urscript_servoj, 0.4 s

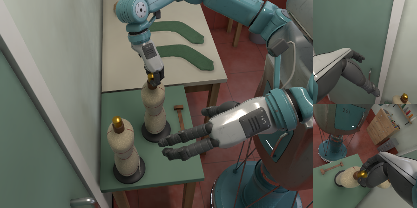R joints 120 34 -98 80 128 -89 -68, 499 -166 317, 9 -21 -97, -40 89 -23, 19, tips 15 30 124, 24 63 125, 6 64 125. L joints 18 141 32 124 94 -49 122, 463 202 558, 59 -46 -67, -74 -64 -21, 96, tips 15 12 123, 21 -106 124, 4 -106 125. Torso joints 278. Base. Camera 535 466 967, -4 -62 -78, -99 12 -4
servoj([2.0880, 0.5980, -1.7049, 1.3876, 2.2400, -1.5449, -1.1804]) # right
rq_move(205) # right
set_thumb([0.015, 0.030, 0.124]) # right
set_index([0.024, 0.063, 0.125]) # right
set_middle([0.006, 0.064, 0.125]) # right
servoj([0.3162, 2.4596, 0.5630, 2.1678, 1.6431, -0.8567, 2.1374]) # left
rq_move(0) # left
set_thumb([0.015, 0.012, 0.123]) # left
set_index([0.021, -0.106, 0.124]) # left
set_middle([0.004, -0.106, 0.125]) # left
set_torso([0.278])
set_base([0.000, 0.000, 0.0000])

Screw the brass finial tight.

servoj([2.2539, 0.7310, -1.8684, 1.6697, 2.0354, -1.1989, -0.1730]) # right
rq_move(243) # right
set_thumb([0.017, 0.042, 0.120]) # right
set_index([0.022, 0.054, 0.123]) # right
set_middle([0.006, 0.057, 0.122]) # right
servoj([0.3175, 2.4590, 0.5634, 2.1665, 1.6445, -0.8578, 2.1356]) # left
set_base([0.000, 0.000, -0.0001])
